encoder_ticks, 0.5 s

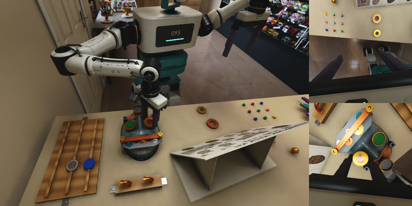R joints 89 54 -86 113 91 -93 128, 420 -234 102, 0 0 -100, -93 -36 0, 54. L joints 153 52 -120 115 -48 97 -125, 330 240 314, 0 0 -100, 0 -100 0, 128. Torso joints 381. Base. Camera 791 -383 610, -65 29 -70, 38 93 4
3064,2661,1068,3332,3081,987,3506,54,3794,2644,685,3359,1500,3151,631,128,381,0,0,2048

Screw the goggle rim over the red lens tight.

3063,2661,1068,3332,3081,987,3518,68,3794,2644,685,3359,1500,3151,631,128,381,0,0,2048
